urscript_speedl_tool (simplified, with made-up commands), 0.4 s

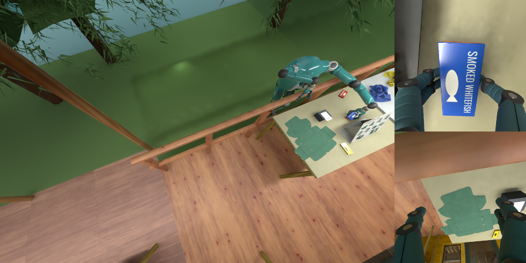R 1123 1327 923, 7 97 -23, 96 -1 27, 126, tips 0 -75 146, 12 74 147, -12 74 147. L 1856 1598 821, 0 100 -1, -56 1 83, 57, tips 0 37 145, 12 -37 147, -12 -37 146. Base. Camera 1616, -6 92 38, 100 7 0

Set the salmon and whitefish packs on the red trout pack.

right: speedl(in_tool([0.000, 0.000, 0.000, 0.00, 0.00, 0.00]), a=5)
right: rq_move(0)
right: set_thumb([0.000, 0.000, 0.000])
right: set_index([0.000, 0.000, 0.000])
right: set_middle([0.000, 0.000, 0.000])
left: speedl(in_tool([-0.053, 0.055, -0.120, -0.01, 0.00, -0.05]), a=5)
left: rq_move(171)
left: set_thumb([0.000, -0.005, 0.000])
left: set_index([0.000, 0.011, -0.002])
left: set_middle([0.000, 0.011, -0.001])
set_base([0.000, 0.000, 0.000])
